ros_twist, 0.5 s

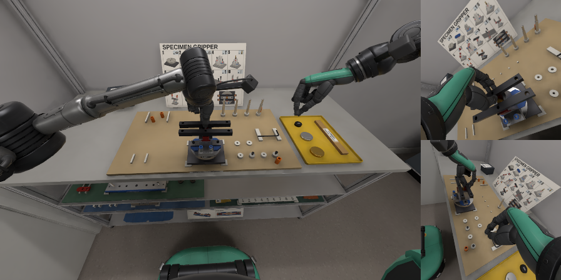R 476 -288 203, -23 24 -94, 71 71 1, 0, tips 10 45 123, 21 48 124, 6 44 69, -10 41 61, -21 40 55. L 496 -7 157, -1 2 -100, -100 -1 0, 11, tips 15 -34 124, 24 -59 126, 6 -59 125, -10 -43 56, -22 -42 51. Base. Head -3 40. Camera 146 -4 457, 67 -4 -74, -5 -100 1

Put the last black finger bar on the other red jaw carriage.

right_twist: {linear: {x: 0.000, y: 0.000, z: 0.000}, angular: {x: 0.00, y: 0.00, z: 0.00}}
right_gripper: {position: 0.000}
right_thumb: {thumb_x: 0.000, thumb_y: 0.000, thumb_z: 0.000}
right_index: {index_x: 0.000, index_y: 0.000, index_z: 0.000}
right_middle: {middle_x: 0.000, middle_y: 0.000, middle_z: 0.000}
right_ring: {ring_x: 0.000, ring_y: 0.000, ring_z: 0.000}
right_little: {little_x: 0.000, little_y: 0.000, little_z: 0.000}
left_twist: {linear: {x: 0.001, y: 0.000, z: -0.008}, angular: {x: 0.00, y: 0.00, z: 0.00}}
left_gripper: {position: 0.014}
left_thumb: {thumb_x: -0.004, thumb_y: 0.038, thumb_z: 0.012}
left_index: {index_x: 0.002, index_y: -0.019, index_z: 0.006}
left_middle: {middle_x: 0.001, middle_y: -0.024, middle_z: 0.010}
left_ring: {ring_x: 0.000, ring_y: 0.000, ring_z: 0.000}
left_little: {little_x: 0.000, little_y: 0.000, little_z: 0.000}
cmd_vel: {linear: {x: 0.000, y: 0.000}, angular: {z: 0.000}}
head: {pan: 0.00, tilt: 0.00}
